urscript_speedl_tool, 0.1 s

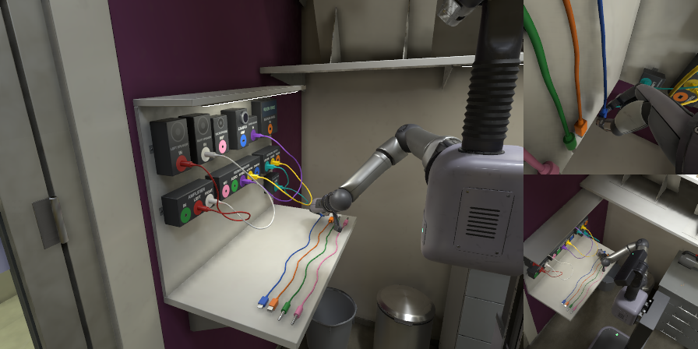R 209 499 1090, 36 61 70, -89 0 46, 7, tips 13 25 105, 13 51 106, 5 37 56, -8 35 49. Base. Camera 534, -1 30 96, 100 4 0

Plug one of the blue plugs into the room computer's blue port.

speedl(in_tool([0.037, -0.076, -0.043, -0.68, 0.07, -0.11]), a=5)
rq_move(255)
set_thumb([0.000, 0.000, 0.000])
set_index([0.000, 0.000, 0.000])
set_middle([0.000, 0.000, 0.000])
set_ring([0.000, 0.010, -0.009])
set_base([0.000, 0.000, 0.00])
